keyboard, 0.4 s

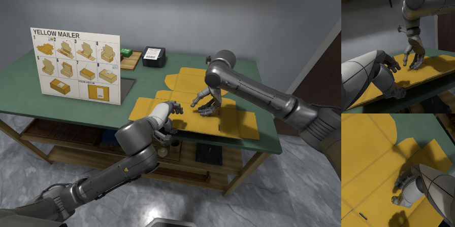R 120 530 491, -66 76 -2, 75 66 3, 31, tips 15 26 134, 24 75 136, 7 72 135, -11 76 131. L 27 496 388, 48 83 28, -15 40 -90, 59, tips 12 -10 134, 25 -85 135, 6 -86 135, -11 -86 131. Base. Camera 563, 0 76 65, 100 0 0

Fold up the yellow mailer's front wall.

R> z8 middle -1 2 -1 L> d7 f2 w38 k14 j2 x19 thumb 0 -5 0
